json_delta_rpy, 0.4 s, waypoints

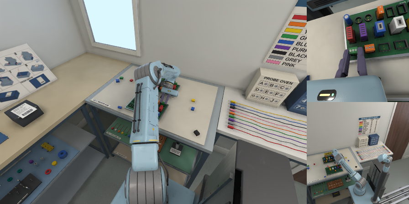R 213 -474 47, -2 79 -61, 100 2 -1, 19. Base. Head -63 43. Camera -23 113 627, 33 -65 -68, -89 -45 0

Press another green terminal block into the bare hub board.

{"arm": {"position": {"x": 0.9, "y": 0.5, "z": -0.9}, "rotation": {"roll": -0.5, "pitch": -0.2, "yaw": 0.0}, "grip": 0.47}}
